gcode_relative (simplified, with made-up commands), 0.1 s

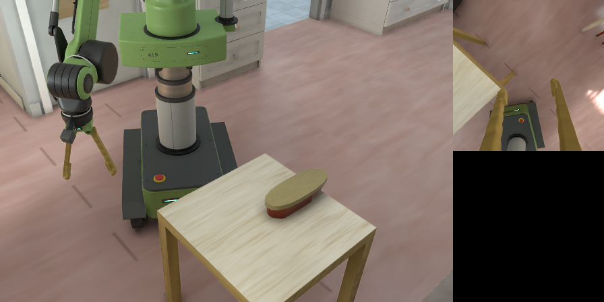R 702 -257 666, 0 0 -100, 0 -100 0, 96. Camera 1612 -72 1384, -79 14 -60, 16 99 2

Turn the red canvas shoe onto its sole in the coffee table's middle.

G91 G1 X0.1 Y0.6 Z-9.4
